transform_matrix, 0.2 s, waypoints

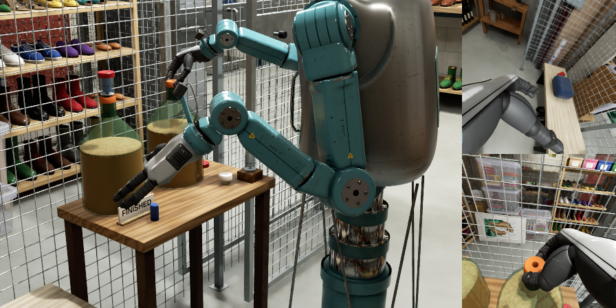R 616 -296 322, 35 45 -82, 81 -58 3, 34, tips 20 19 124, 16 69 124, 4 68 123. L 382 409 293, 79 -33 -52, -11 -91 41, 96, tips 15 12 123, 21 -106 124, 4 -106 125. Base. Camera -133 1377 705, 30 -90 -32, -95 -32 0
right matrix: 0.459 0.815 0.354 0.616 0.679 -0.579 0.452 -0.296 0.573 0.033 -0.819 0.322; gripper: 0.034; thumb: 0.020 0.019 0.124; index: 0.016 0.069 0.124; middle: 0.004 0.068 0.123
left matrix: 0.609 -0.107 0.786 0.382 0.267 -0.905 -0.330 0.409 0.747 0.411 -0.523 0.293; gripper: 0.096; thumb: 0.015 0.012 0.123; index: 0.021 -0.106 0.124; middle: 0.004 -0.106 0.125
base: 0.000 0.000 0.000

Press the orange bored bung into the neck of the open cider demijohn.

right matrix: 0.479 0.815 0.326 0.618 0.676 -0.580 0.455 -0.292 0.560 0.003 -0.829 0.300; gripper: 0.019; thumb: 0.020 0.068 0.103; index: 0.020 0.039 0.113; middle: 0.005 0.054 0.119
left matrix: 0.611 -0.105 0.784 0.386 0.267 -0.906 -0.330 0.409 0.745 0.411 -0.526 0.292
base: 0.000 0.000 0.001
